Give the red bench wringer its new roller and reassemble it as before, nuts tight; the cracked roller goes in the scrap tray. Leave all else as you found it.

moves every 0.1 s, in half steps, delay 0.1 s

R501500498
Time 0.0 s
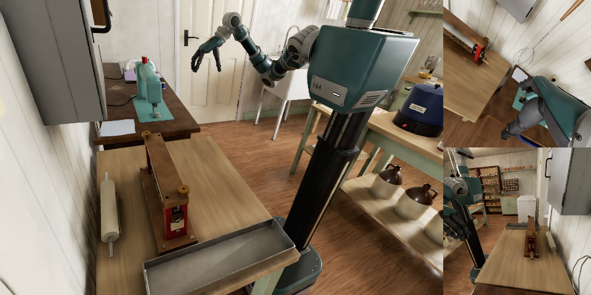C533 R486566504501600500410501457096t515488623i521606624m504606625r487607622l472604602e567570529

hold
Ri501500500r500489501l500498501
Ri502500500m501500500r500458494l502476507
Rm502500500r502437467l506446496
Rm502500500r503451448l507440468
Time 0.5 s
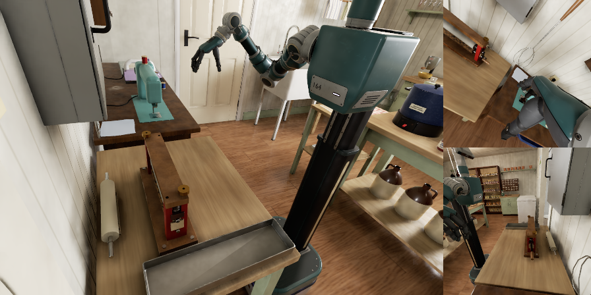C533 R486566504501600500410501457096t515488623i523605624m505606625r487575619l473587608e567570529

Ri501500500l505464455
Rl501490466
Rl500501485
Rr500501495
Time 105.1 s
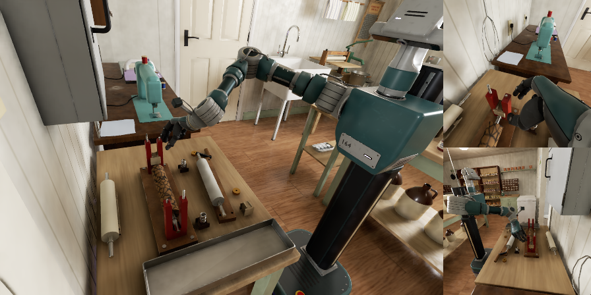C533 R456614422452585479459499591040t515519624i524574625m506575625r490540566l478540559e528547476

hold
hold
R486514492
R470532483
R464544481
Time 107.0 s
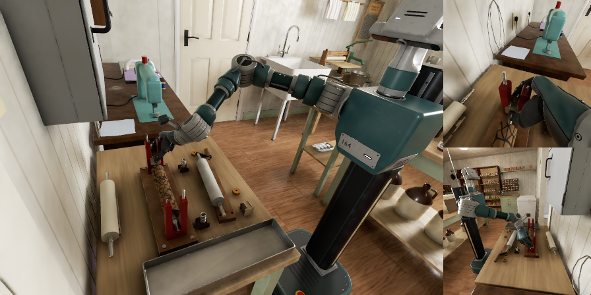C533 R446626418452585480459498591029t515525624i524569625m506570625r491540561l479540555e523553466

R504480498
R504462498t503526491r500501497l500501498
R504440498
R504424498
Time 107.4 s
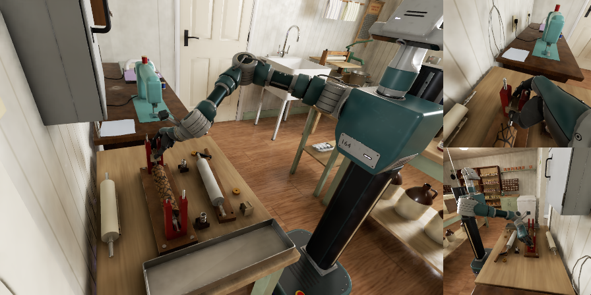C533 R446621418452585480459498591029t515525624i523570625m506570625r491541558l479541553e524551467

R504416498r499501499l500501498
R503418500
R503418500e509464504
R503422500r500501499
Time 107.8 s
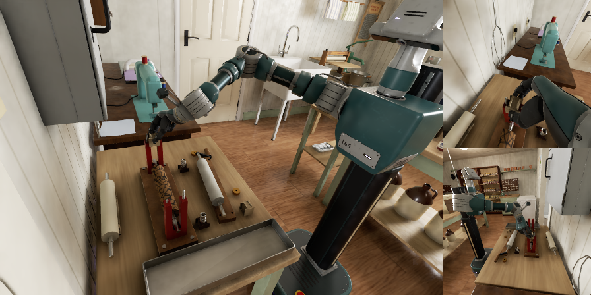C533 R446606418452585479459499591029t515525624i523570626m506570625r490542557l478542551e526545470

R504438501
R505458506
R511480518
R522502534
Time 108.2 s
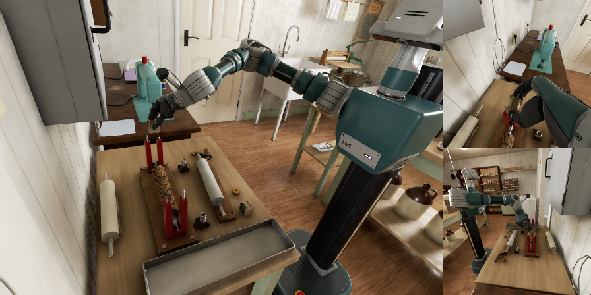C533 R447592418452585479459499591029t515525624i523570626m506570625r490542556l478542551e528539471

R533526552
R540544563
R541558566
R540566563
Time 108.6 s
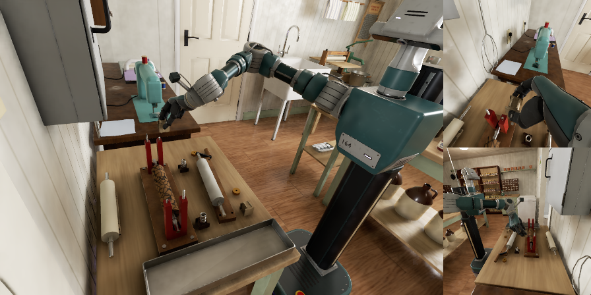C533 R453597429452585479459499591029t515525624i523570626m506570625r490542556l478542551e533543482

R538572559
R536576555
R533582552
R531584546
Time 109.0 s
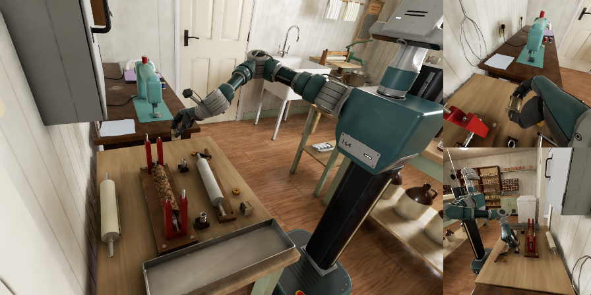C533 R462616443452585479458499591029t515525624i523570626m506570625r490542556l478542551e540551494

R525588536
R520588527e506534509
R512578517e497532500
R507560508e490520493
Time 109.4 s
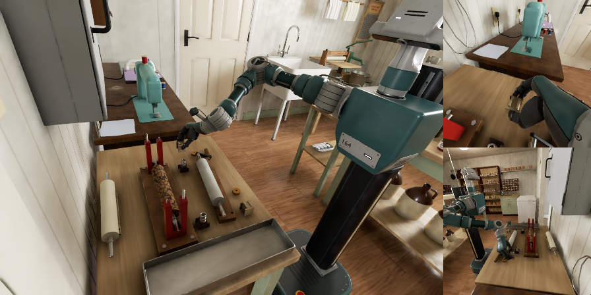C533 R466633451452586479458499591029t515525624i523570626m506570625r490542556l478542551e544559498

R503538500e488510489
R504522498e494506491
R503508500e496506495
Re500502500
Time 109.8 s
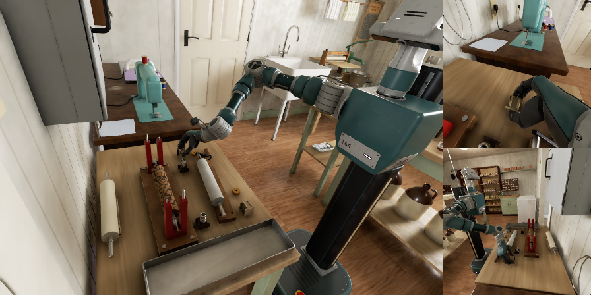C533 R467643452452586480458498591029t515525624i523569626m506569625r490542556l478542551e542562496

hold
R503500500
Rt501520494i499488497m500490497
Rt500507499i500496499m500496499
Rt500499500i500501500m500501500
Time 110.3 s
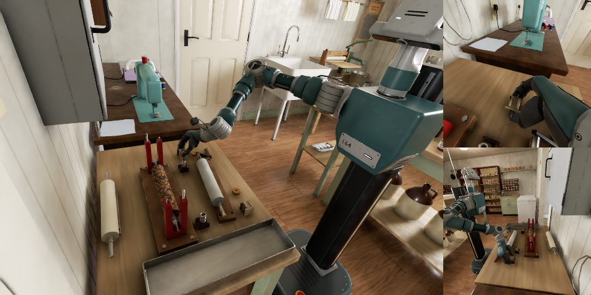C533 R467643452452585479458498591030t515525624i523569626m506570625r490542556l478542551e542562496

Rt500499500i500502500
Rt500499500i500502500m500502500
R501500498t500499500i500502500m500502500
Rt500497500i500503500m500504500
R504496498m500502500
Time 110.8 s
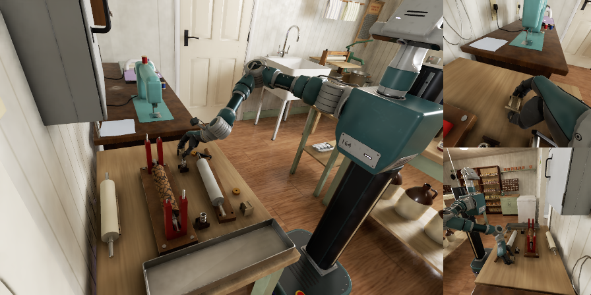C533 R467643452452586480458499591035t515522624i524572626m506572625r490542556l478542551e542562496

R506492499r500498502l500499501
R514478505r500498506l500498505
R521464508t500497500i500502500m500502500l500498504
R524458508503498500500t500492500i500508500m500508500l500500504
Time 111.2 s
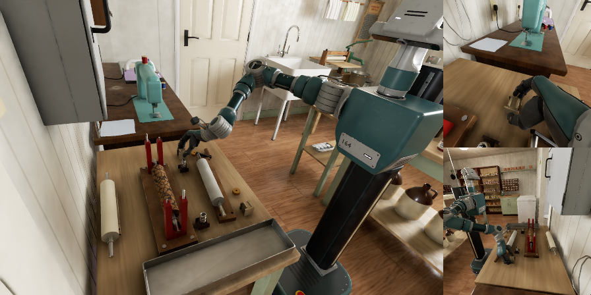C533 R468641452453586480458498591039t515520624i524574626m506574625r490540559l478541552e543562498

R522454501506492499500t500491500i500509500m500509500r500500502l501499504
R520442483511482498500i500506500r500500502l501499504
R519430462520472497500r500500502
R510434443524464495500r500500502
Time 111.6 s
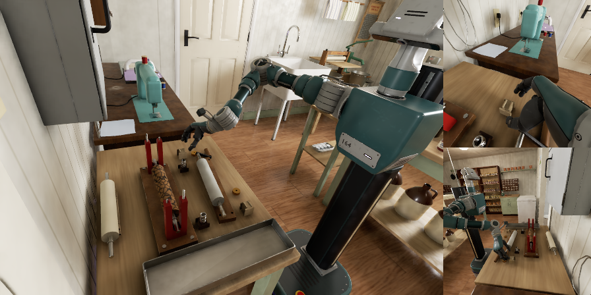C533 R473631452455587480452495588057t515511624i524583626m506583625r490540563l479539558e549560503

R502446431525462494500r500500502l500500501
R498460433522464494500
R494468438521464496500
R490468427522454494500e473474470
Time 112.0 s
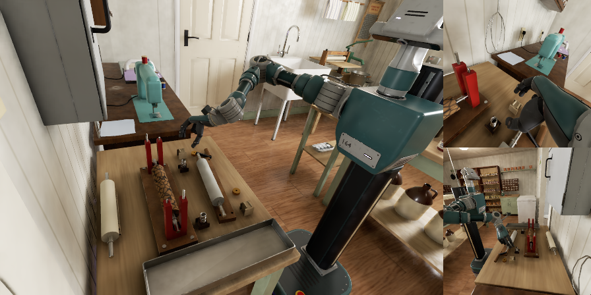C533 R474619438464592485430484570058t515510624i524583626m506583625r490540566l479539560e545557499

R486466409527444490500
R483468400527436488500
R480474397525434486500
R478482396522434487500
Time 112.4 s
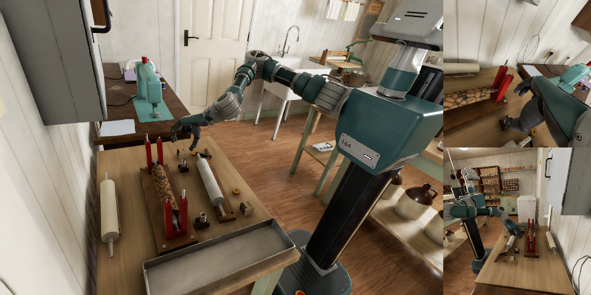C533 R470613420477597491407481533058t515510624i524583626m506583625r490540566l479539560e537551490

R478486393518436486500
R475494394515440484500
R474506398511446486500
R479522414508456489500
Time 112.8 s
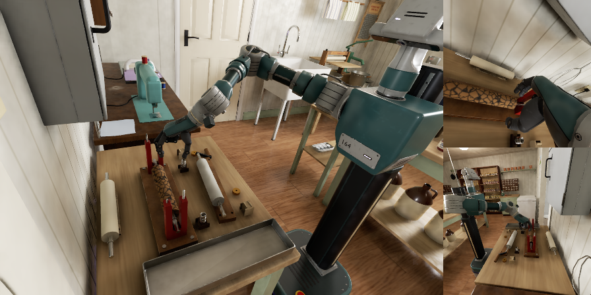C533 R465610398492600498402492484058t515510624i524583626m506583625r490540566l479539560e529545476

R485538436504468491500e474508441
R492556464501482496500
R500572487498492499500
R503574500500498500500
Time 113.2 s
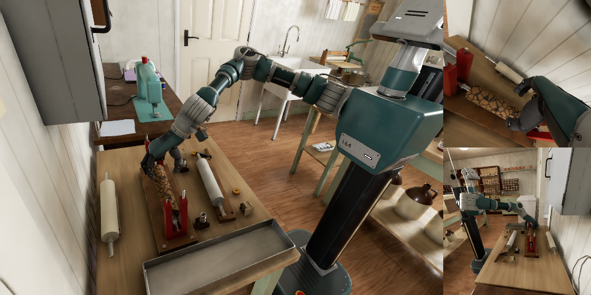C533 R461618383499600502409500459058t515510624i524583626m506583625r490540566l479539560e523546462

R502564501t500504500i500498500m500497500
R503548500t500506500i500495500m500495500
R503532500m500495500
R503514500t500504500i500495500m500495500
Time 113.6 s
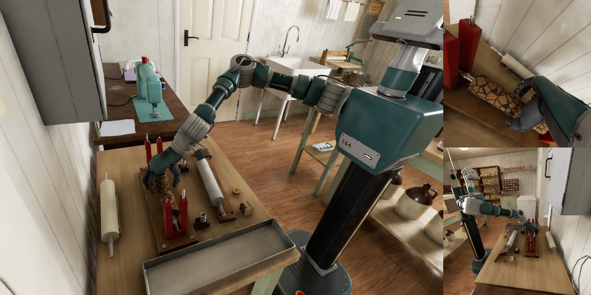C533 R461631383499600502409501458055t515512624i524582626m506582625r490540566l479539560e521553460

Rt500504500i500495500m500495500
Ri500494500m500495500
Rt500503500i500494500m500495500
Rt500504500i500499500m501500500
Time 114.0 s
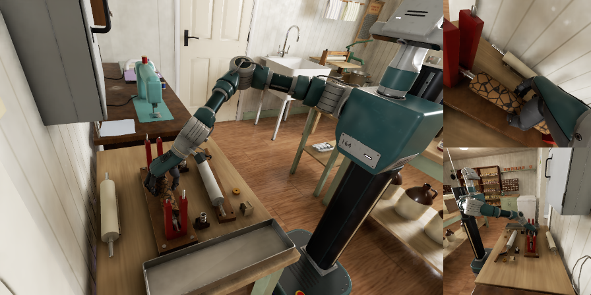C533 R461634383499600502409500458043t515518624i524575626m506575625r490540566l479539560e521554460

Rt500507499i500496499m500496499
Rt501522495i499488497m500489496r500500498l500500498
Rt503535489i498481495m499482494r500500497l501500497
Rt503537487i498479494m499481493r500500497
Rt504538486i498478494m499480493r500500497l501501497
Rr500500497
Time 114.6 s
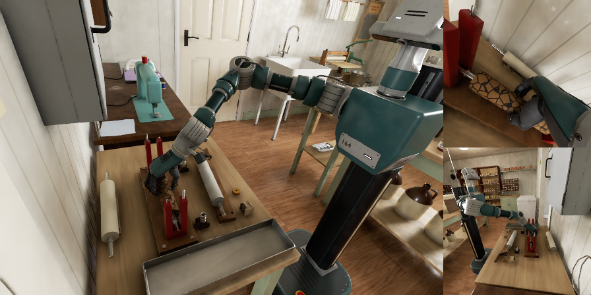C533 R461634383499600502409500458037t515521624i524573625m506573625r490540563l479539557e521554460

Rr500500497l500500498
R504494498r500500497l500500498
R504480498
R504460498i497478494r500501498l500501498
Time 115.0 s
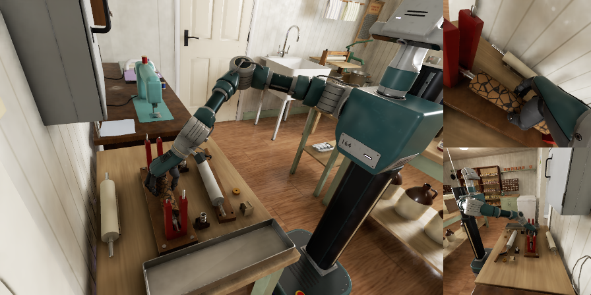C533 R461634383499600502409500458037t515521624i524573625m506573625r490540559l479540554e521554460

R503432500
R503412500500500500500
R503406500r499501499l500501499e508460506
R502410497e509460504
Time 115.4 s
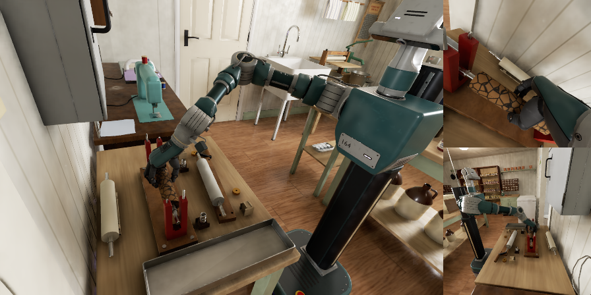C533 R461623383500600502409501459037t515521624i524573625m506573625r490541558l479540552e522549462

R501414498e508468503
R501414498r500501499l500501499e508472503
R503428500e506478502
R508442496500504500500e504480495
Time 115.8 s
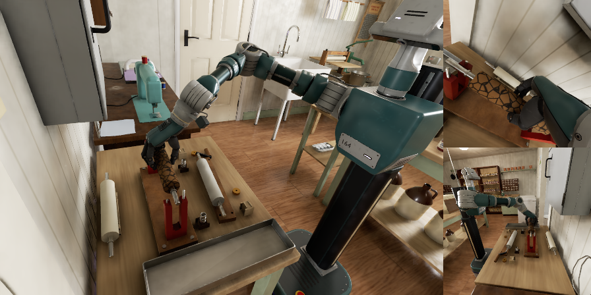C533 R461607383500600502409501459037t516521624i524573625m506573625r490542557l478541552e524541464

R519448484500510500500e502474487
R533446470500518500500e502468474
R552450451500530500500e499462454
R567460438502540501500e498460436
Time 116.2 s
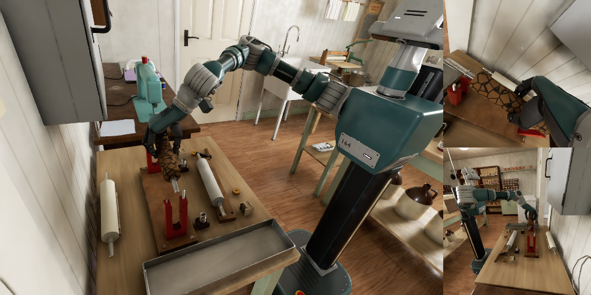C533 R464593380500600501406501466037t516521624i524573625m506573625r490542556l478542551e525535461

R576476429502546501500e497462418
R578494429500552500500e498468403
R576512429500556500500e500480390
R573526432501558498500e503494382
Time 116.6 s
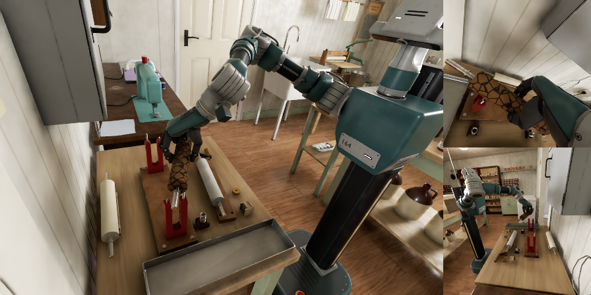C533 R477588367500600501400500494037t516521624i524573625m506573625r490542556l478542551e525526445

R571538436501560498500e506508379
R567546438500560500500e508522379
R563556442500560500500e512538384
R558564446500558500500e516550389
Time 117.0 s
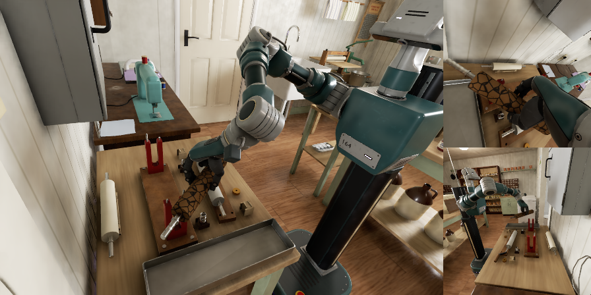C533 R494597350500600501410499543037t516521624i524573625m506573625r490542556l478542551e526527419

R554570451500556500500e518560399
R549574454500552500500e515580414
R542580461500548500500e510606430
R534586468500542500500t503537486i498480494m500482493r500501500e511620446
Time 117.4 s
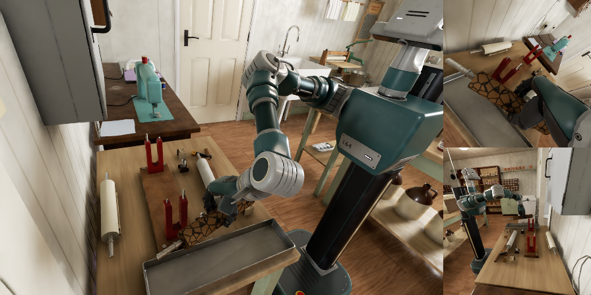C533 R505613339499600501435499576037t516520624i524573625m506573625r490542556l478542551e530541398

R524588478500532500500e510614463
R517584488497522500500e512608477
R508572496497512500500e511586488
R504558501
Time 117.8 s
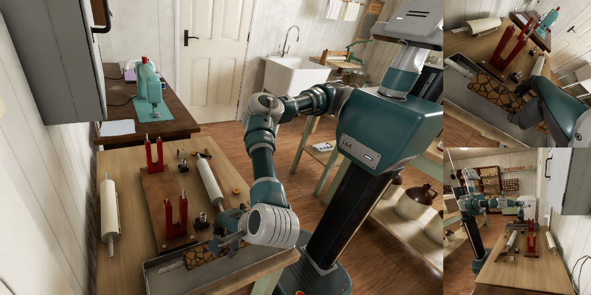C533 R511630334500600501455499589037t515520624i524572625m507573625r490543556l478542551e532566389

R502538501
R502520501e505524496
R502504501e502516497
R502498501e501506498
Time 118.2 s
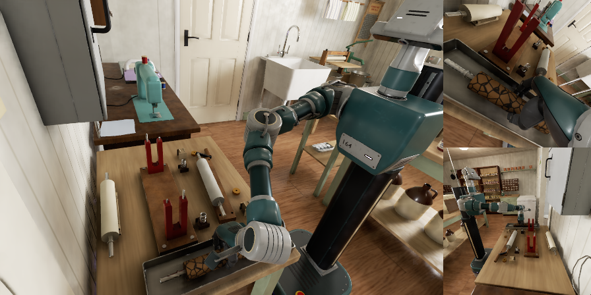C533 R511643333500600501458499591037t515520624i524572625m507573625r490543556l478542551e534575389

Re501500496
hold
Rt504538486m499481493
R502498501t503529491i498484496m499486495
R500498500t501510498i499495499m500495499
Rt500499500i500501500m500501500
Rt500499500
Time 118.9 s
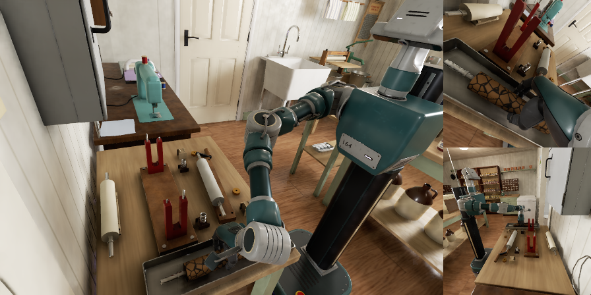C533 R511643334500600501458499591038t515520624i524573625m507573625r490543556l478542551e534575389

Rt500499500i500502500m500502500
Rt500499500i500502500m500502500
Rt501495500i500505500m500505500r500499501l500499501
Rr500500503l501498504
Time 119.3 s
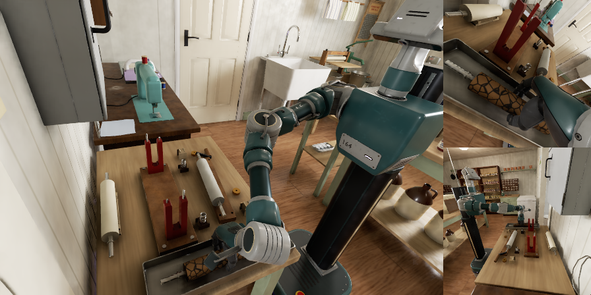C533 R511643333499600501458499591044t515517624i524576625m507576626r490543556l478542551e534575389

R502498501t500498500i500502500m500502500r500499504l500499503
R502496501l501498505
R503492500t500502500r500497504l500500503
R503476500t500501500r500498504l500500503
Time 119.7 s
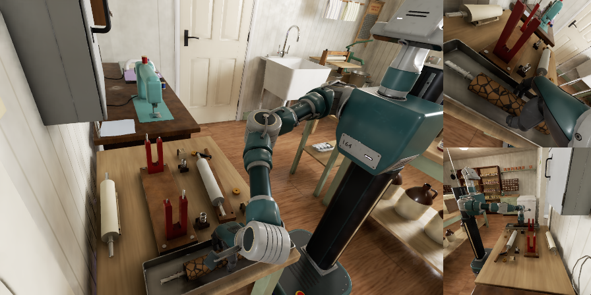C533 R511643333500600501458499591050t515514624i524579625m507579626r490542560l478540556e534575389

R502456501t500498500i500503500m500503500r500498503l500500502
R500446503499498502500t500496500i500505500m500505500r500500502
R499442502499494502500r500500502
R495428504500488503500l501500501
